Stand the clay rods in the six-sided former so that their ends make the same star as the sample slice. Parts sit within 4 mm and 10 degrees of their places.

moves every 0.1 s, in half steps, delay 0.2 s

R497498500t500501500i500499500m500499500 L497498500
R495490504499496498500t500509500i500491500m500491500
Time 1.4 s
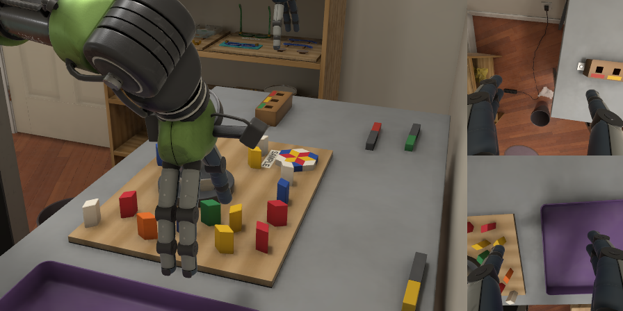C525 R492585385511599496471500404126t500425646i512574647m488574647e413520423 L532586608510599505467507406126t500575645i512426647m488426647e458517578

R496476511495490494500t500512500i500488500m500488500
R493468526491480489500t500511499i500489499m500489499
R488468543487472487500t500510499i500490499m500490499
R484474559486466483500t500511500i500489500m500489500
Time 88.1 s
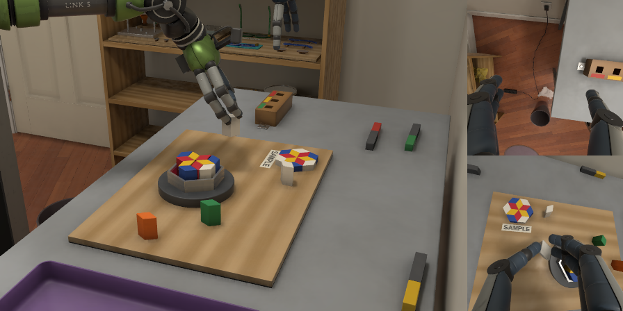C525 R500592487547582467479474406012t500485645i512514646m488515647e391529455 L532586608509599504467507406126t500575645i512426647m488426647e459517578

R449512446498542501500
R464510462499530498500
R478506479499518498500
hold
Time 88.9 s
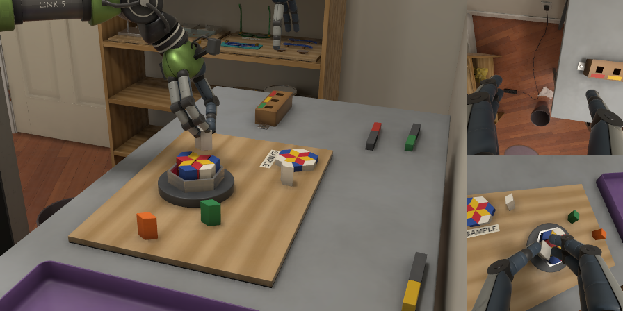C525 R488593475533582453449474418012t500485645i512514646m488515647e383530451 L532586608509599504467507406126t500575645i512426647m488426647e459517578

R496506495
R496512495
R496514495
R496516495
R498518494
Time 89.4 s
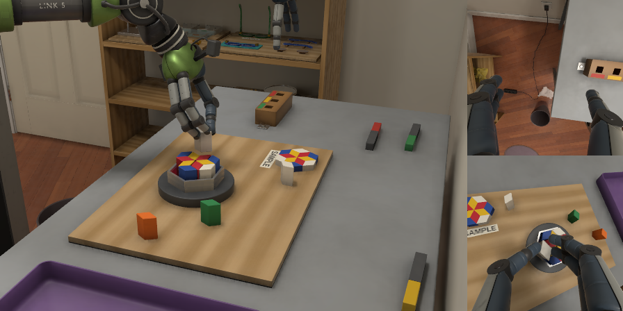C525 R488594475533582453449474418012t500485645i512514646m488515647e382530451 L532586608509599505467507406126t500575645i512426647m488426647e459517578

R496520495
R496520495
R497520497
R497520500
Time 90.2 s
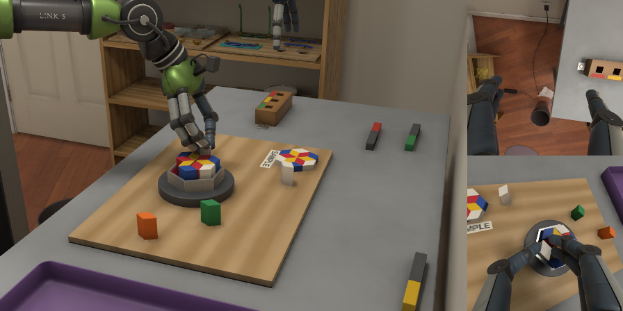C525 R488600474533582453449473418012t500485645i512514646m488515647e383530451 L532586608509599505467507406126t500575645i512426647m488426647e459517578

hold
Rt500501500m500498499
Rt500499500m500499500
Rt500498500i500502500m500502500
Rt500497500i500503500m500503500
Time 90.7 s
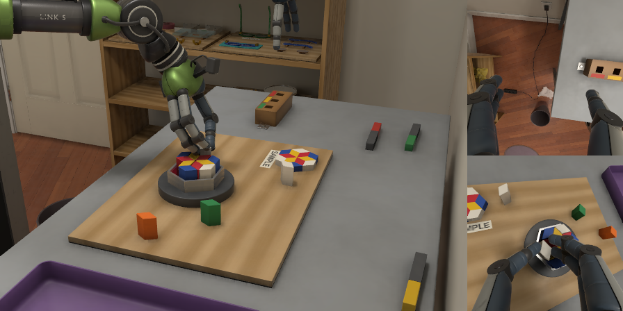C525 R488601474533582453449474418012t500485645i512514646m488515647e383530451 L532586608509599505467507406126t500575645i512426647m488426647e459517578

Rm500503500
Ri500502500m500503500
Rt500499500m500501500
Ri500501500
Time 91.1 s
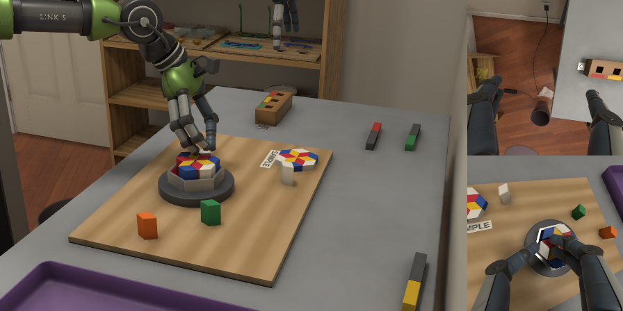C525 R488601474533582453449473418018t500482645i512516646m488517647e383530451 L532586608509599504467507406126t500575645i512426647m488426647e459517578

R500490500500498500500
R502474499500496500500
R522468498500488500500t500497500i500504500m500503499
R557476498502476499500
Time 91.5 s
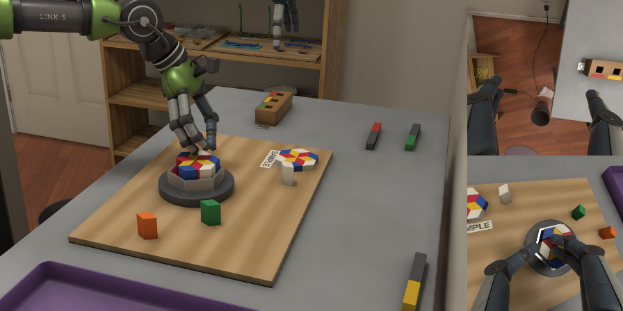C525 R488600474533582453450473418020t500481646i512517646m488518647e383530451 L532586608509599505467507406126t500575645i512426647m488426647e459517578

R592488496502466499500t500497500m500502500
R616500497500460497500
R626508494500458497500
R627516496500460497500
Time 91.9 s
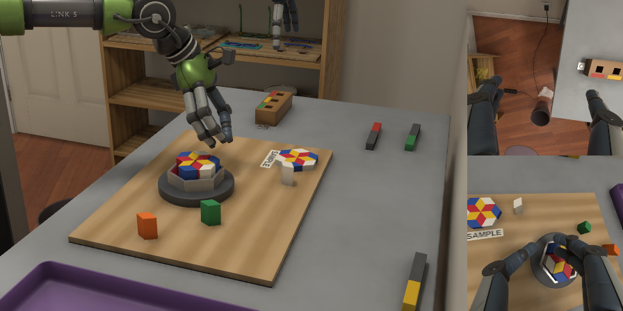C525 R497597474539582458461474412026t500478646i512521646m488521647e387530452 L532586608509599505467507406126t500575645i512426647m488426647e459517578

R616522494502464496500
R596528495502470496500
R566526496503478497500
R536516497
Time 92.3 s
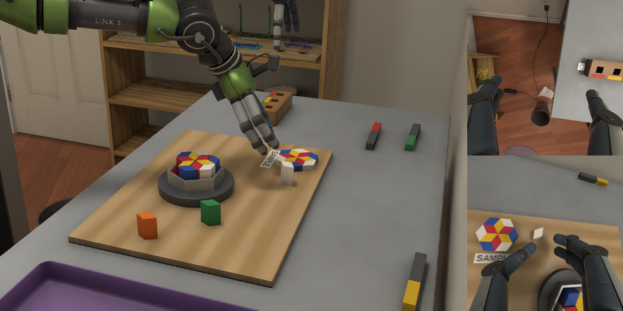C525 R518600473548581468480474405026t500478646i512521646m488521647e404527456 L532586608509599505467507406126t500575645i512426647m488426647e459517578

R514506499
R503500500500498500500
R499500498
hold
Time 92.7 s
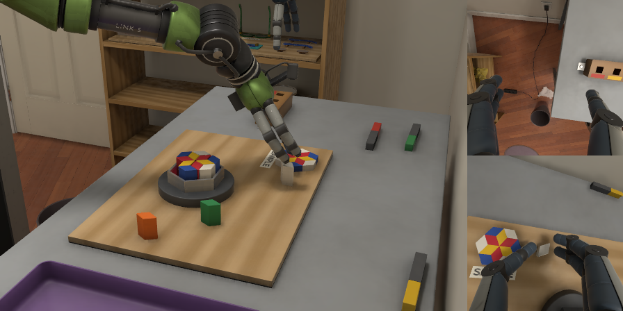C525 R524603473551581472487475404026t500478646i512521646m488521647e413524456 L532586608509599505467507406126t500575645i512426647m488426647e458517578

hold
R499510498
R499520498499498498500
R497528497
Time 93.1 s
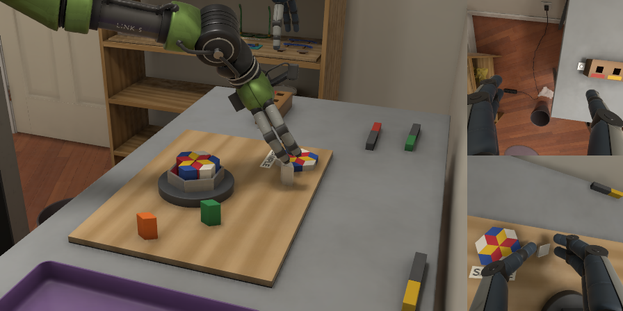C525 R525603473551581472487475404026t500478646i512521646m488521647e414523456 L532586608509599504467507406126t500575645i512426647m488426647e458517578

R496526498
R496518498
hold
hold
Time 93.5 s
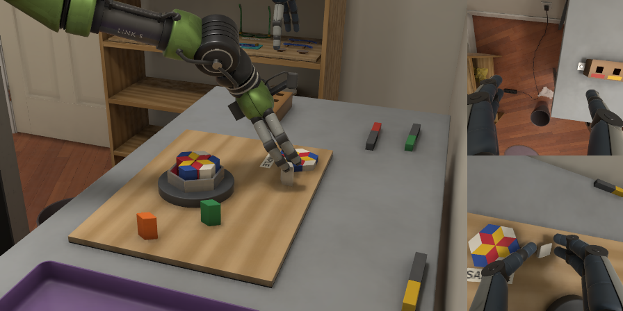C525 R525608473552581472488474404026t500478646i512521646m488521647e416523457 L532586608509599505467507406126t500575645i512426647m488426647e458517578

Rt500504500i500496500m500495500
Rt500505500
Rt500505500i500496500m500494500
Rt500505500i500496500m500495500
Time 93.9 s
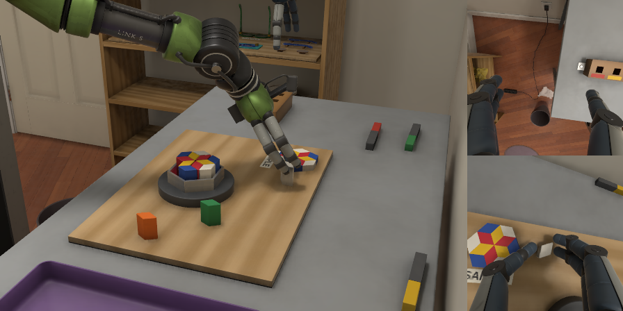C525 R524608473552581472488474404023t500480646i512520646m488519647e416522457 L532586608509599505467507406126t500575645i512426647m488426647e458517578

Ri500496500
Rt500502499i500499500m500498499
R497494500t500502499m500497499
R497480500500502500500t500503499i500499500m500496499
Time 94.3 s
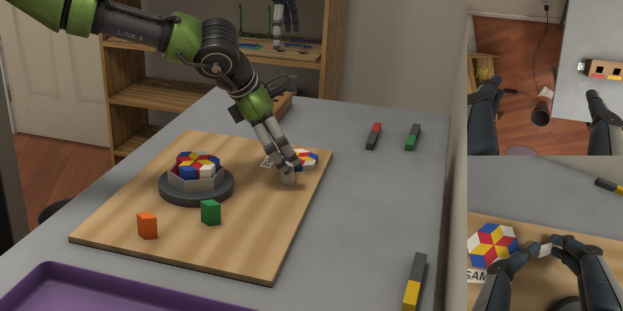C525 R524608473552581472488474404014t500484646i512515646m488515647e416522457 L532586608509599505467507406126t500575645i512426647m488426647e458517578

R494460499500504500500m500496499
R479438496500510500500
R458422493500516500500
R429424488500522500500
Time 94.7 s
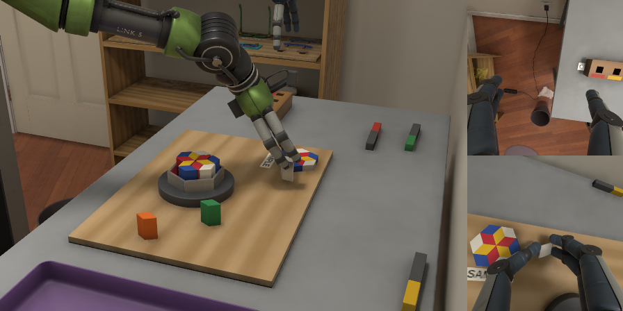C525 R524605473551581471487474404013t500485645i512514646m488515647e415523457 L532586608509599504467507406126t500575645i512426647m488426647e458517578

R407434483500526500500
R390450481498528501500
R382464477498530501500
R377478478498530501500
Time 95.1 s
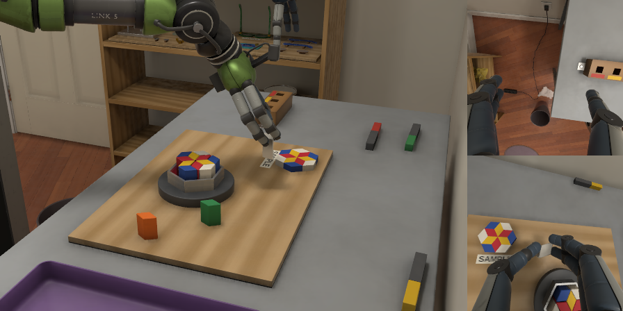C525 R513594471547581466476474406012t500485645i512514646m488515647e402527455 L532586608509599504467507406126t500575645i512426647m488426647e458517578

R376488476498528501500
R377498478498528501500
R382506477498528501500
R397512480498524501500
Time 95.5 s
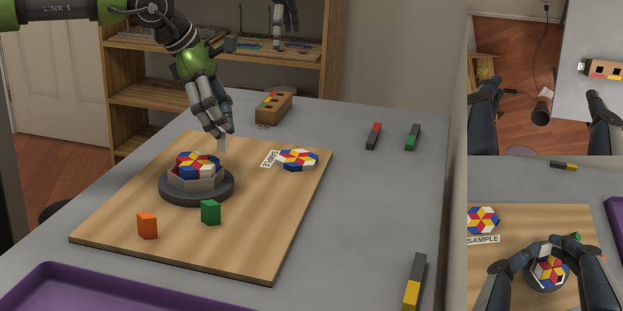C525 R494590468541581458462474411012t500485645i512514646m488515647e384530451 L532586608509599504467507406126t500575645i512426647m488426647e459517578

R418516484500520500500
R447514488
R472508494
hold
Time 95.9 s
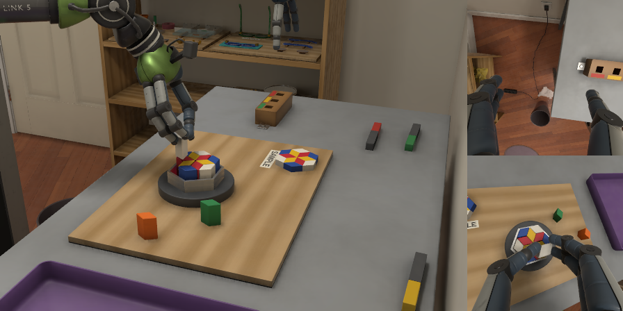C525 R479592466535581453452473417012t500485645i512514646m488515647e371530446 L532586608509599504467507406126t500575645i512426647m488426647e459517578

hold
hold
hold
R495504497499502498500
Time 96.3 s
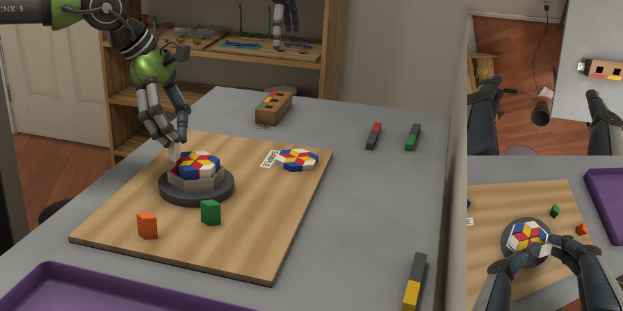C525 R476593465534581453449473418012t500485645i512514646m488515647e369530445 L532586608509599505467507406126t500575645i512426647m488426647e459517578

R495508497
R495512497
R499514498
R503516500
R507518502
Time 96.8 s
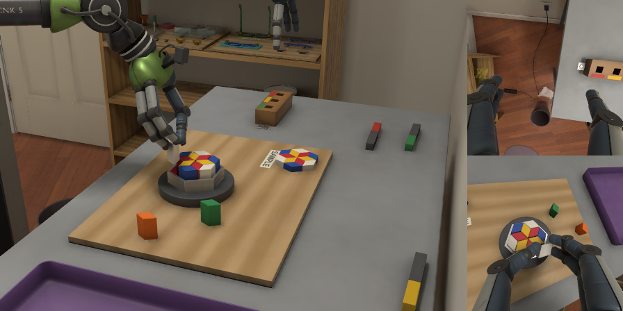C525 R476594465534581452449473419012t500485645i512514646m488515647e369530445 L532586608509599505467507406126t500575645i512426647m488426647e459517578

R505520503
R503520503
R498518501
R497516500
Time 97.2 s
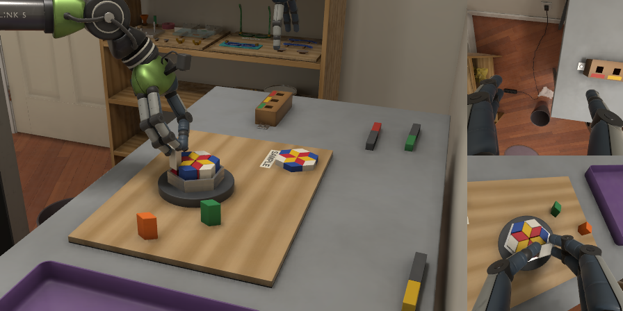C525 R477597465534581452448473419012t500485645i512514646m488515647e370530446 L532586608509599505467507406126t500575645i512426647m488426647e459517578

hold
hold
hold
hold
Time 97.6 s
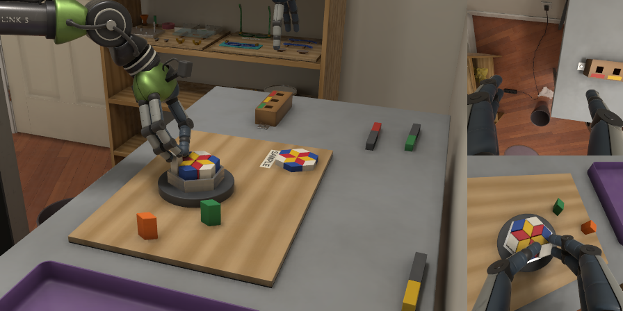C525 R477600465534581452448473419012t500485645i512514646m488515647e371530446 L532586608509599505467507406126t500575645i512426647m488426647e459517578

Rt500502500
Rt500501500m500499500
Rt500499500i500501500m500501500
Rt500498500i500503500m500502500
Rt500496500m500503500
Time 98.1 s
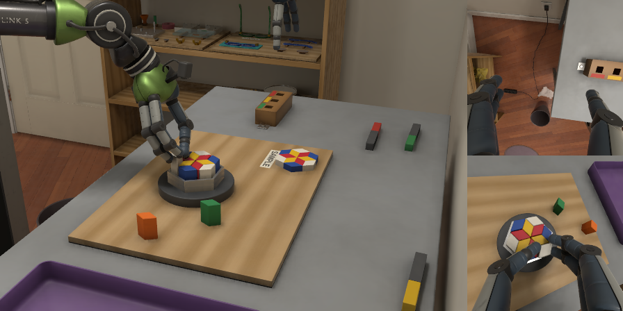C525 R477600465534581452449473419013t500485646i512514646m488515647e371530446 L532586608509599504467507406126t500575645i512426647m488426647e459517578

Rt500497500
hold
Rt500498500
R499498498
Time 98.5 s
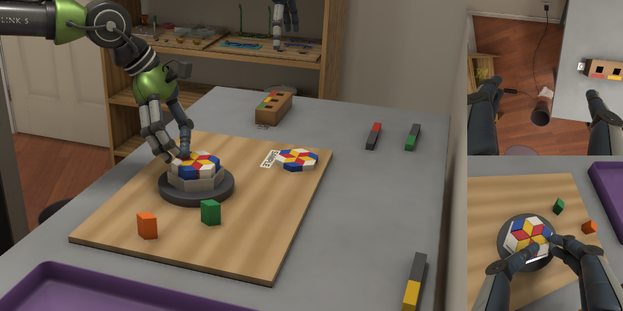C525 R477600465534581452448473419018t500482645i512517646m488518647e371530446 L532586608509599505467507406126t500575645i512426647m488426647e459517578

R499482498t500498500
R497462500t500495500i500504500m500504499
R497434505t500488500i500513500m500512499
R496414514t500486500i500515500m500515499
R498404532m500511500
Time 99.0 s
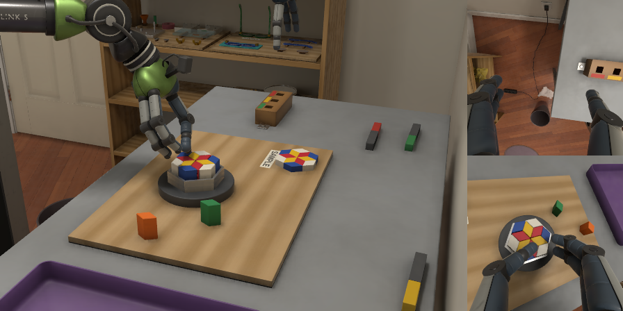C525 R477597465534581452449473419024t500478645i512519646m488520647e370530446 L532586608509599505467507406126t500575645i512426647m488426647e459517578

R498410552i500506500
R500438564
R500466564
R498488545
